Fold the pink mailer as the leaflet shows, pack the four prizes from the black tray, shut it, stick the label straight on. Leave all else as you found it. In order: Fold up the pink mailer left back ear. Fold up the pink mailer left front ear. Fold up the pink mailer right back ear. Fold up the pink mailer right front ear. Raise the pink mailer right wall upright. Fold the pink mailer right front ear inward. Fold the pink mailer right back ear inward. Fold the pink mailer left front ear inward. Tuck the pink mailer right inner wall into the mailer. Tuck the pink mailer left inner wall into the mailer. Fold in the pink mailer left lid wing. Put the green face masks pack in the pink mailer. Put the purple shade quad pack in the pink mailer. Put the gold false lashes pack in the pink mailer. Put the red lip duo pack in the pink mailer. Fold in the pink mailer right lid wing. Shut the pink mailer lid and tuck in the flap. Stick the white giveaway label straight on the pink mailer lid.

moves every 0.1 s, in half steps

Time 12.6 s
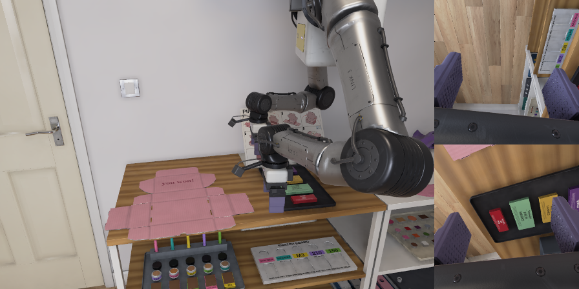C521 R535619531500600500504500600094e605578573 L531619437500600500505500600094e562556361

B538512428
B540515425
B541518421
B542522418
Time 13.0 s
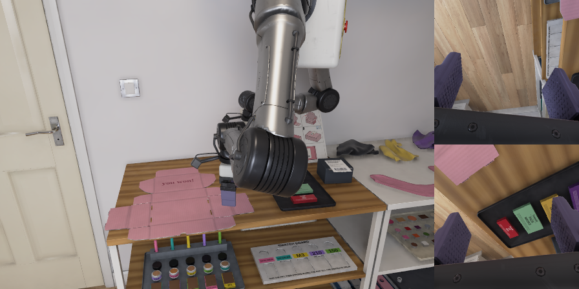C521 R529619537500600500523500597094e606578563 L506619445500600500524500597094e517556366

B543525417
B544528415
B543532414
B541536413
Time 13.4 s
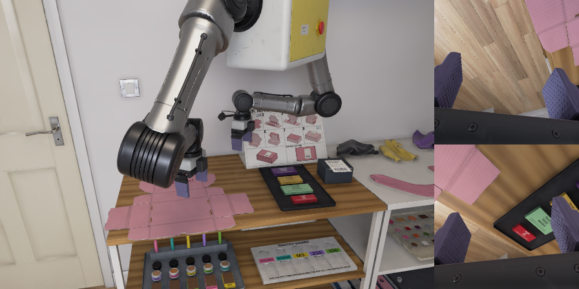C521 R521619541500600500549500587094e603578547 L473619460500600500550500587094e468556378

B538538413
B536540412
B533542413
B529543414
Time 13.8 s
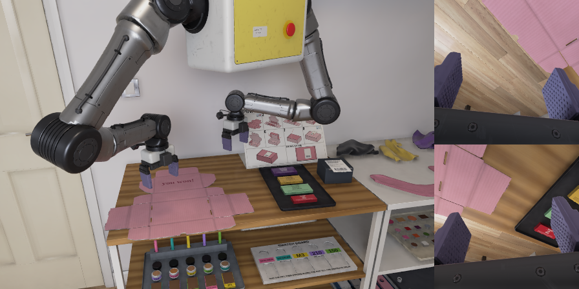C521 R515619541500600500568500574094e595578526 L451619472500600500568500573094e422556397

B525543417
B522542419
B518542422
B514540425
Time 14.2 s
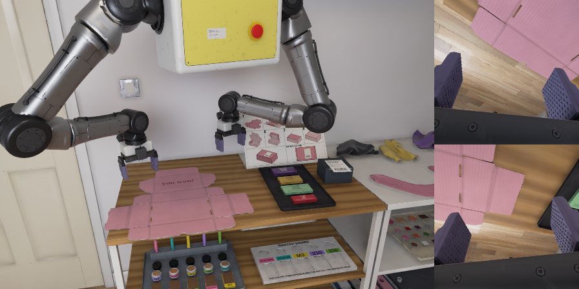C521 R509619536500600500585500553094e585578503 L429619487500600500585500552094e385556420

B511537429
B509534433
B506532437
B504529442
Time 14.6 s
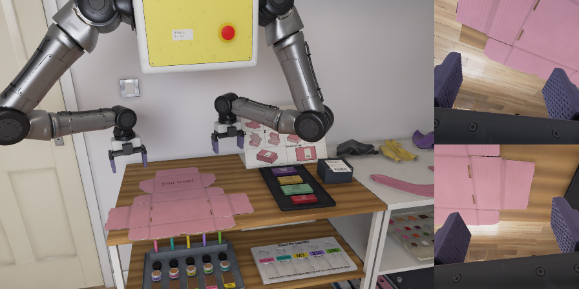C521 R507619530500600500594500535094e574578484 L418619498500600500594500535094e361556442

B502526447
B501523453
B500519458
B500516464
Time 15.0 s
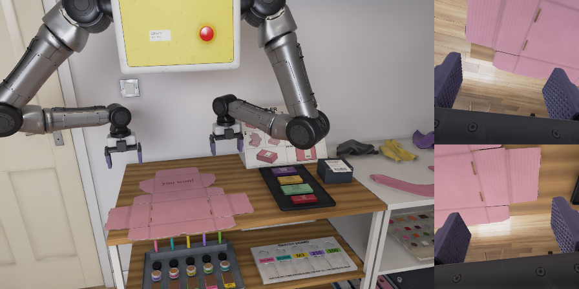C521 R505619525500600500597500522094e564578469 L413619505500600500598500521094e348556458

B500513470
B499510477
B499507484
B500504490
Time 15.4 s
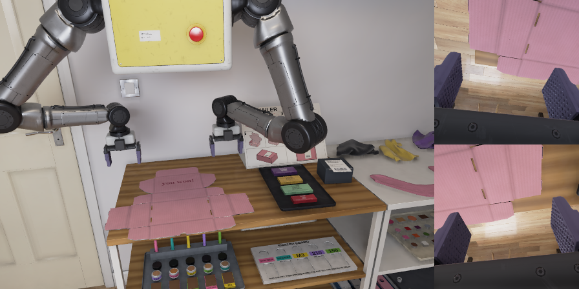C521 R505619522500600500599500516094e560578462 L412619508500600500599500515094e343556467

hold
hold
hold
hold
